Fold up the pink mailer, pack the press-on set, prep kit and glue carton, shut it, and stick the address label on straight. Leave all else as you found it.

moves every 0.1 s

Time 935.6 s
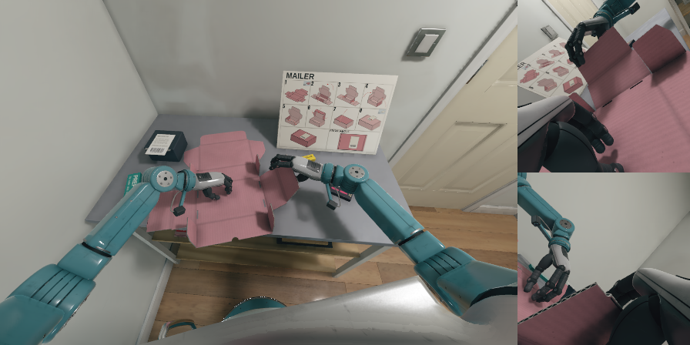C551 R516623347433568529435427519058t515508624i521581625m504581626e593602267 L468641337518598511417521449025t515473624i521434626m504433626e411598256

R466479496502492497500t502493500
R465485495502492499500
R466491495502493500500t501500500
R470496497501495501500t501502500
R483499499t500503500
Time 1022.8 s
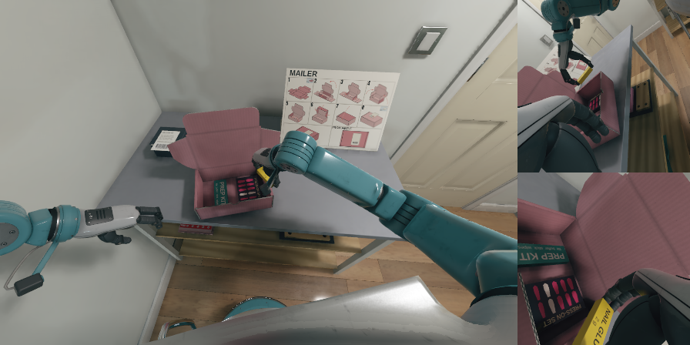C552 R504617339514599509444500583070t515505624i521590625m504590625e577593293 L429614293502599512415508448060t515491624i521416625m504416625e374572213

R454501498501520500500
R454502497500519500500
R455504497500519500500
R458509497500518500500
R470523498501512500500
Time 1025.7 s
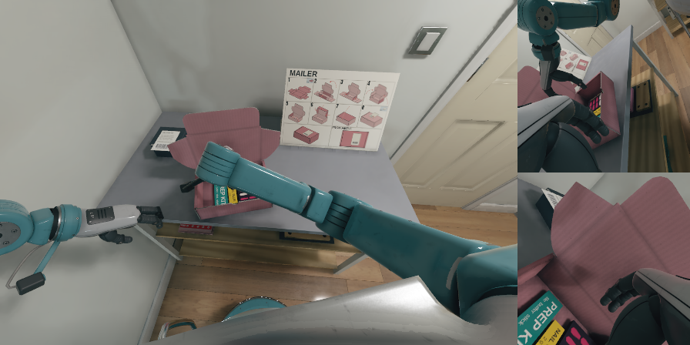C552 R479611338511598514480488597071t515503624i521589625m504590625e545593293 L429615294502599512415509448057t515489624i521417625m504418625e374573213

R513457504516499507500i500498500m500499500 L518499532506508502500i500505500
R513460505517499508500t500507500i500495500m500498500 L523498540507509503500t500495500i500505500m500505500
R514460505517498508500t500501500i500498500m500499500e522495508 L525498541508509503500t500496500i500505500m500505500
R514460504517498508500i501500500m500498500e521494509 L524498540508509503500t500496500i500505500m500505500
R513460506516499508500t500499500e519494508 L524498540508509503500t500496500i500505500m500505500
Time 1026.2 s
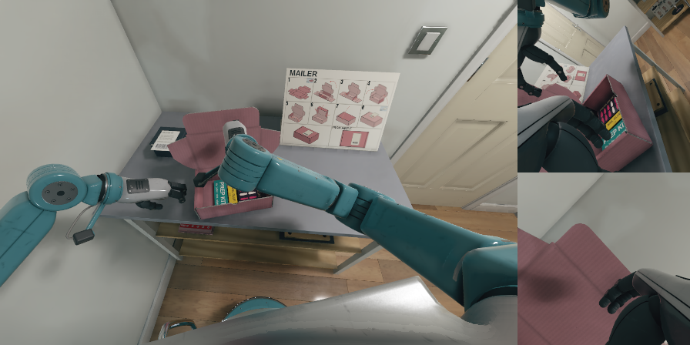C552 R486589341496590544482456588065t515507624i521586625m504588625e556591297 L441614315501597525407510464042t515482624i521425625m504426625e384585234

R511462514516499507500i500501500 L523499540508509503500t500496500i500505500m500505500
R507465524515499507500 L522501538507509503500t500496500i500505500m500504500
R501477536511499505500 L518513531506507502500t500496500i500505500m500505500
R495488544506499502500 L513523522505505502500t500496500i500505500m500504500
R495496531503500500500 L506519511t500496500i500505500m500504500
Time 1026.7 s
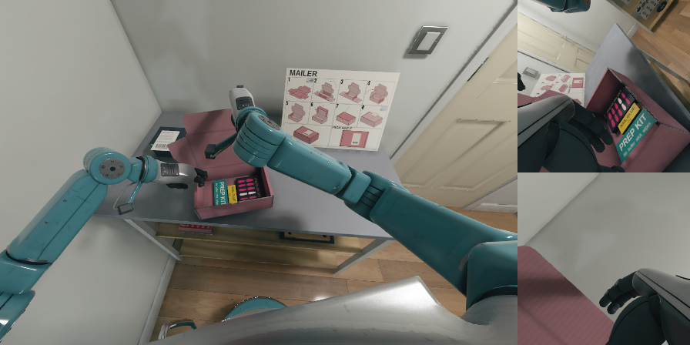C552 R487576358489579560485439578065t515507624i521587625m504587625e561587301 L450619331500594535403509478028t515476624i521433625m504433625e395590250

R497499511 L502507503501501500500t500496500i500505500m500504500
Lt500495500i500505500m500504500
Lt500495500i500505500m500505500
Lt500495500i500505500m500505500
Lt500495500i500506500m500505500
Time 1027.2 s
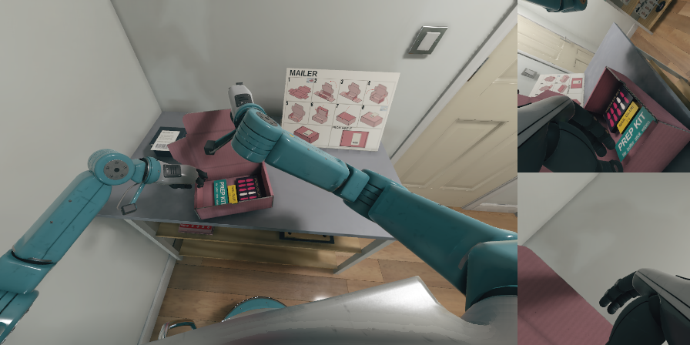C552 R486576359489579560485438577065t515507624i521587625m504587625e560586302 L451620331501594535403509478014t515469624i521441626m505440625e396590250

Lt500495500i500506500m500505500
Lt500495500i500506500m500505500
Lt500495500i500506500m500505500
Lt500495500m500505500
R500502503e503498501 L500502500t500495500m500504500
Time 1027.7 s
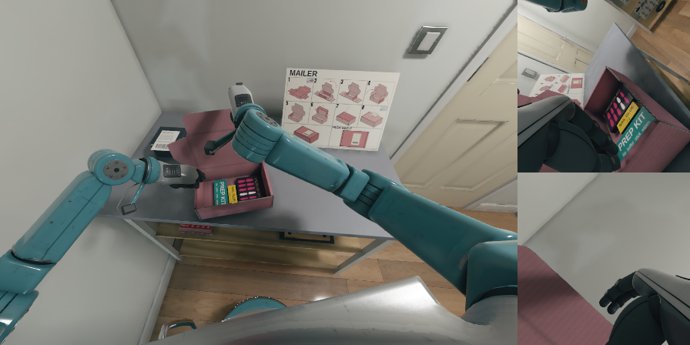C552 R486576359489579560485438577065t515507624i521587625m504587625e560586302 L451620331501594535403509478000t515462625i521449626m505447625e396590250

R498511515500499501500e504498501 L499508500t500495500
R496522523501499501500e504501499 L500514500t500495498i500504498m500502499
R497533517 L500516500t501484493i499511495m500506497
R499534507503500501500 L500512500500499500500t502481492i499513494m500506497
R501523499509500502500 Lt501489496i499511496m500503499
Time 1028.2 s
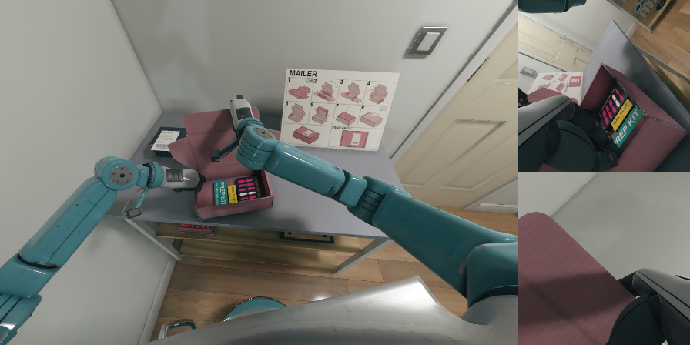C551 R485589367487576563486435575065t515507624i521587625m504587625e562589300 L450625332501593536403509477000t515459624i523450625m504452624e396592249

R501510495515500502500 L499507499499500501500t501494499i498507498m500500501
R501505494517500503500
R501506494517500503500 Lt502493498
R501508494517500503500
R501510495518500503500i500498501e506509489
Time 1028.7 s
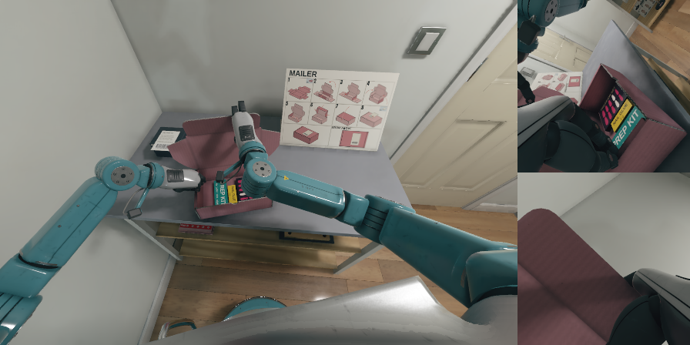C551 R485589364483553583490415552067t515506624i521589625m504587625e566596293 L451625332500593536403509477000t514459624i521451625m504451625e396592249

R501512495518500503500i500497501e505507491
R501514496518500503500
R501517496519500503500i500495500
R501519495519501502500
R501523495518501502500i501496500
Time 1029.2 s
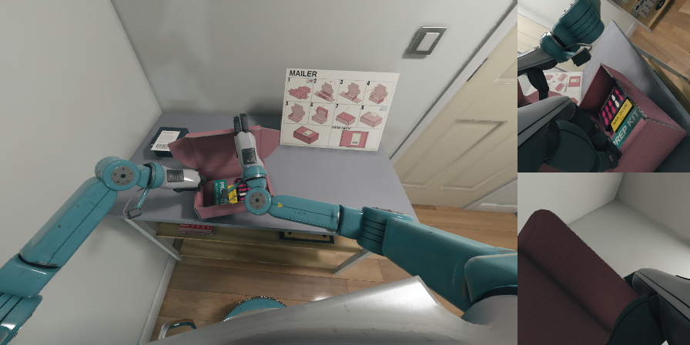C551 R486594360481523595496403523065t515507624i521587625m504587625e567599288 L451625332500593536403509477000t514459624i521451625m504451625e396592249

R501521496514500502500i501497501 L498506500
R500497499502500500500
R500470499490500499500
R502461486486500498500e515497501
R505467470488500497500i499500500
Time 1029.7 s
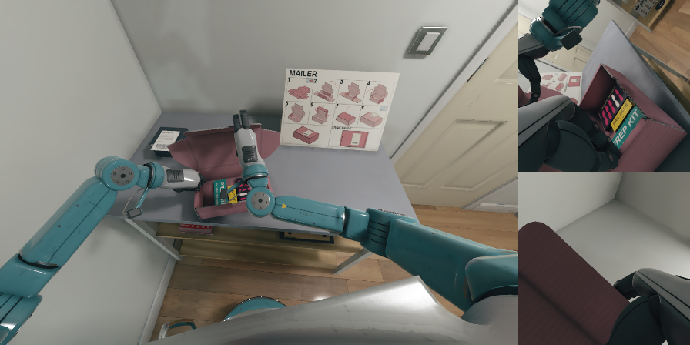C552 R487586355481530594495405530063t515507624i522584626m504587625e569600287 L451625332500593536403509477000t514459624i521451625m504451625e396592249

R508478457489500497500i499502499
R509487455490500498500
R506495472
R502499491i500501500
hold
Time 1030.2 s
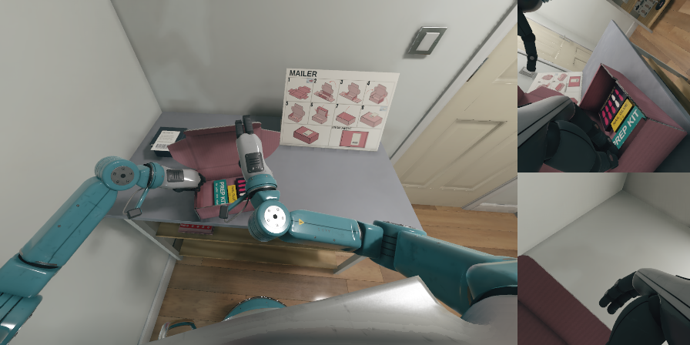C552 R490582340482541590492409540064t515507624i521586625m504587625e572603282 L451625332500593536403509477000t514459624i521451625m504451625e397592249

Ri500501500
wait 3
R499500502
hold
hold
R500501500499499499500t500501500i500499500 L498505500
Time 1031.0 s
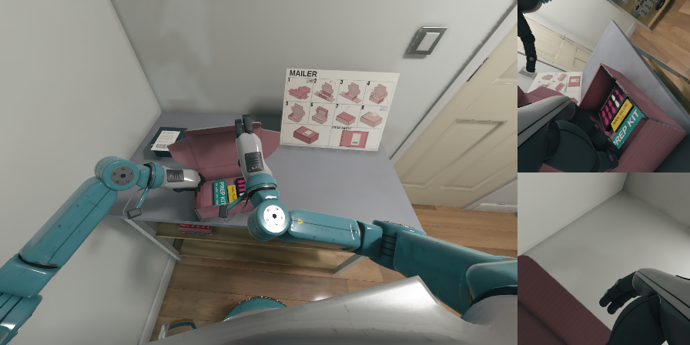C552 R490582341482540590492409540065t515507624i521587625m504587625e572603282 L451625332500593536403509477000t514459624i521451625m504451625e397592249

R505502500496495495500t500505500i500494500m500495500e514493506 L498501500
R510503500493491491500e527487509 L498496500
R512504499491488489500t500505500i500495500m500495500e533482510 L499491500t502494498
R512504498491487488500t500504500i500496500m500495500 L499487500m500501499
R512503499491487488500t500504500m500498500 L500486500i500503499
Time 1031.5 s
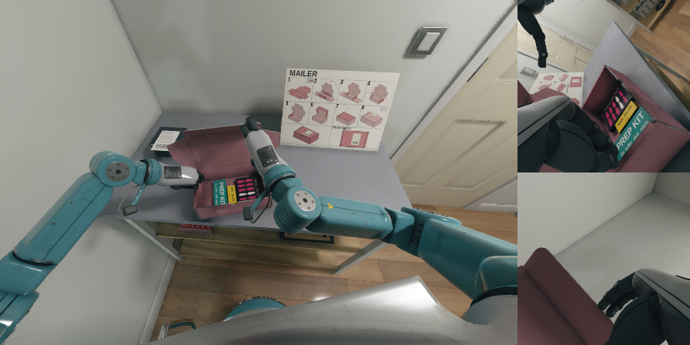C552 R495584340475555579468418547051t515513624i521579625m504580625e585596286 L450621331500594535403508477000t514460624i521451625m504451625e396591250

R512503500490488488500t501517498i500489499m500495499 L499487500501500500500m500500499
R512504499490488488500t500502500i500499500m500499500 L498487500502502501500t501501500i501493502m500493501
R511504498490487489500t500497500m500499500 L496487499504503501500t501515501i501482502m500483502
R511504499491487489500 L495488498505504501500t501525500i500474500m500474501
R511504500491487488500 L494491498506505502500i499479500m500481500
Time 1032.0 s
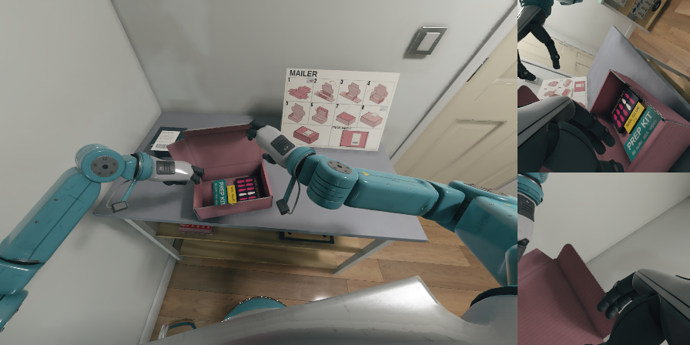C552 R501586339473573563441436549047t515516624i521578625m504578625e600581291 L449614331500591541402508482031t515477625i521431627m504430626e393589249

R511505500490488488500 L494493498507505502500i499486498m500487499
R511505500490488488500 L493493498507505502500
R511505499491487488500 L493492498506505502500
R511505500492486488500 L494492498506504502500
R510505502495485489500 L494493498507504502500
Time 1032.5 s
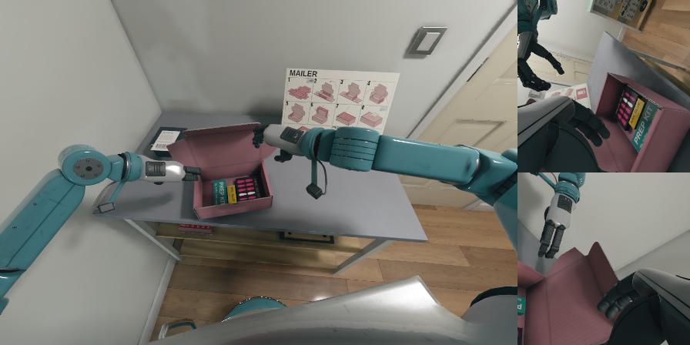C552 R507589338478587545418458540047t515516624i521578625m504578625e609564294 L445610330501586552401506492048t515484624i521422625m504422625e390587246

R510505504499485490500 L494493498507505502500
R509504506503485492500 L493493498506505502500
R508504508507484494500 L493493498506505502500
R507505509509484495500 L493493499506505502500
R506505509511484495500 L494493499507505502500
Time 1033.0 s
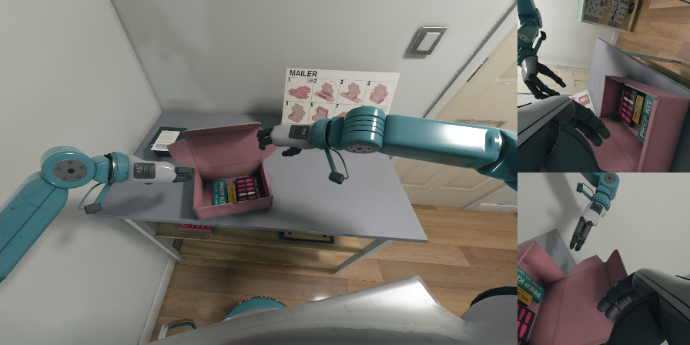C552 R511592342476585547406467511047t515516624i521578625m504578625e613555294 L442606330503579561400502501048t515485624i521422625m504422625e386585243

R506505509511484495500 L494492500507505501500
R507505510511484496500e502482502 L493493502506505501500
R507505510511485496500e501481503 L494494504505506501500
R507505510512485496500e499486503 L494493506505506500500
R506505510512485495500e498498502 L494494507505507499500
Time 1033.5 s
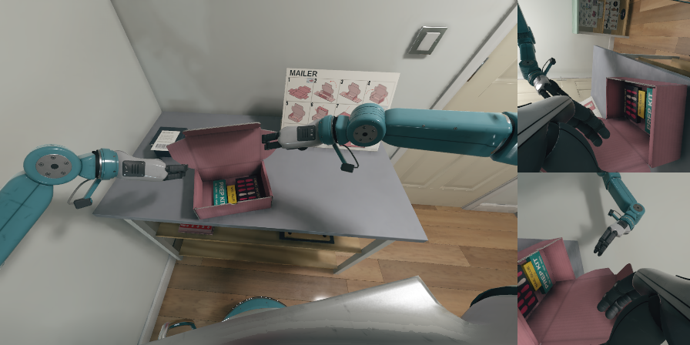C552 R514594347467576556406475479047t515516624i521578625m504578625e614547294 L439602332509572569401501512048t515485624i521422625m504422625e385583242

R506504511511485495500e499508500 L495495508505507499500
R506505510511484496500e498514500 L495495509505507499500
R506504510511483496500 L495494510505507499500
R506504509512484496500 L495494510504507499500
R506504510512484496500 L495494510504507500500
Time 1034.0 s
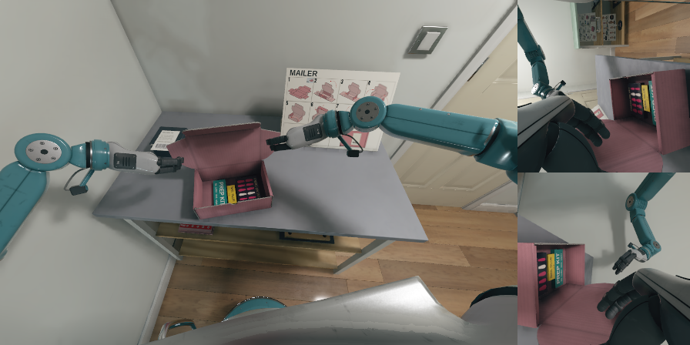C552 R517595353456567560415490449047t515516624i521578625m504578625e613552295 L436598337520566573403501525048t515485624i521422625m504422625e386583245

R507505510512484496500 L495495509505507500500
R506505510511486496500 L496495509505506499500
R504503506507491498500 L497497505503504499500
hold
L500499500
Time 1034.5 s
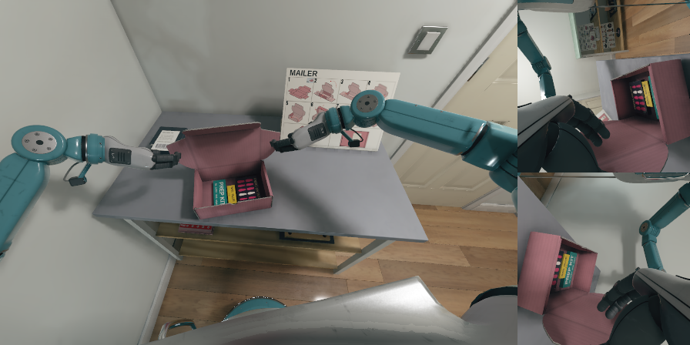C552 R519596356448561560424500434047t515516624i521578625m504578625e611556296 L435596340526562575405500533048t515485624i521422625m504422625e387582248

hold
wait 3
R501500500
hold
hold
hold
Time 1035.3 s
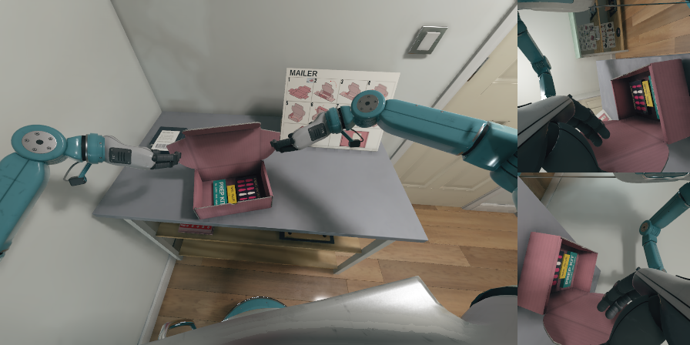C552 R519596356448561560424500435047t515516624i521578625m504578625e611556296 L435596340526562575405500532048t515485624i521422625m504422625e387582248

R492503514500499499500 L499503516500501500500
R483505526500498499500 L501506531500503500500
R476506524500498500500e472504521 L510507531500504500500
R474505512 L518506520
R479502499501504500500 L519503507501495501500
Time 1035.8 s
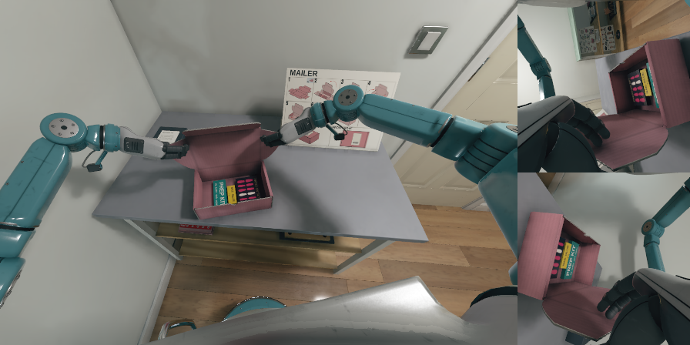C552 R512599364447562558426500433047t515516624i521578625m504578625e601558303 L438599350529562573407500536048t515485624i521421625m504422625e394582258

R484502494500510499500 L516502500501489501500
R490501493500516500500 L512501497500484500500
R493501493500518500500 L509501496500482499500
R495500493500516500500 L507501496500484499500
R495500494500513501500t501503501m500501501 L506501497500487499500
